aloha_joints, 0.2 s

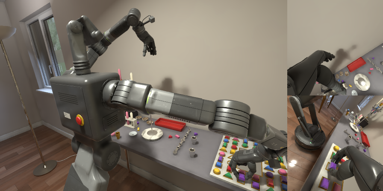R joints 50 78 -86 51 140 -79 -132, 277 -595 48, 0 -1 -100, 6 100 -1, 17, tips 15 30 124, 24 61 125, 7 63 125, -10 43 56, -22 42 51. L joints 128 4 -77 76 88 -103 72, 420 -66 591, 0 0 -100, -100 0 0, 96, tips 15 12 123, 21 -106 124, 4 -106 125, -13 -107 122, -28 -104 102. Torso joints 378. Base. Camera -361 -580 608, 76 58 -29, 58 -81 -9
[2.236, 0.070, -1.337, 1.322, 1.530, -1.802, 1.251, 1.00, 0.015, 0.012, 0.123, 0.021, -0.106, 0.124, 0.004, -0.106, 0.125, -0.013, -0.107, 0.122, -0.028, -0.104, 0.102, 0.871, 1.362, -1.509, 0.886, 2.447, -1.384, -2.299, 0.18, 0.015, 0.030, 0.124, 0.024, 0.061, 0.125, 0.007, 0.063, 0.125, -0.010, 0.043, 0.056, -0.022, 0.042, 0.051, 0.378, 0.000, 0.000, 0.000]

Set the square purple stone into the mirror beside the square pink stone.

[2.236, 0.070, -1.337, 1.322, 1.530, -1.802, 1.251, 1.00, 0.015, 0.012, 0.123, 0.021, -0.106, 0.124, 0.004, -0.106, 0.125, -0.013, -0.107, 0.122, -0.028, -0.104, 0.102, 0.832, 1.352, -1.508, 0.878, 2.487, -1.334, -2.284, 0.03, 0.016, 0.044, 0.120, 0.023, 0.054, 0.123, 0.006, 0.057, 0.123, -0.010, 0.043, 0.056, -0.022, 0.042, 0.051, 0.378, 0.000, 0.000, 0.000]
